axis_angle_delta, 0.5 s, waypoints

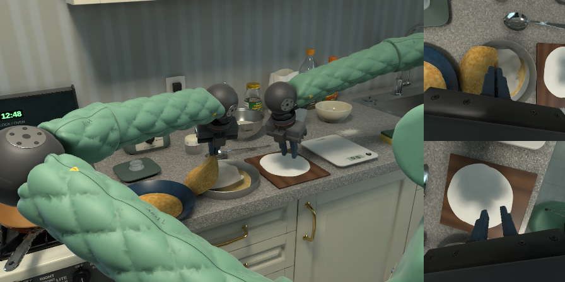R 601 -299 75, 7 -35 -93, -99 -14 -2, 23. L 719 -92 115, 44 -24 -87, -49 -87 -1, 3. Base. Camera -18 564 561, 69 -61 -39, -67 -74 -4

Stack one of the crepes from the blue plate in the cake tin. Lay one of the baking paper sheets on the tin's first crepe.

right position: -4.7 -5.5 -1.6; rotation: -0.93 0.01 0.35 6.9
left position: -3.7 -6.6 -7.0; rotation: -0.85 0.52 -0.08 0.2; gripper: 0.4
base: 0.0 0.0 0.0
